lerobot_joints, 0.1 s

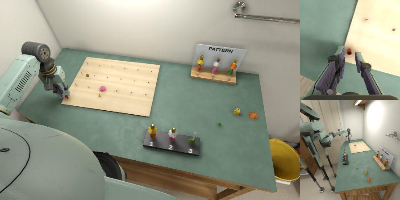R joints -93 95 82 94 84 97 158, 598 385 55, 0 0 -100, 35 -94 0, 22. Torso joints 576. Base. Camera 178 -151 738, 56 15 -82, 22 -97 -2
{"j1.pos": -93.3, "j2.pos": 95.0, "j3.pos": 82.1, "j4.pos": 94.2, "j5.pos": 84.4, "j6.pos": 97.3, "j7.pos": 158.1, "grip.pos": 19, "t1.pos": 575.6, "forward.pos": 0.0, "left.pos": 0.0, "turn_left.pos": 0.0}

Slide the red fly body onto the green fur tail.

{"j1.pos": -93.3, "j2.pos": 94.4, "j3.pos": 82.7, "j4.pos": 94.5, "j5.pos": 85.1, "j6.pos": 96.7, "j7.pos": 158.0, "grip.pos": 19, "t1.pos": 575.5, "forward.pos": 0.1, "left.pos": 0.0, "turn_left.pos": 0.0}
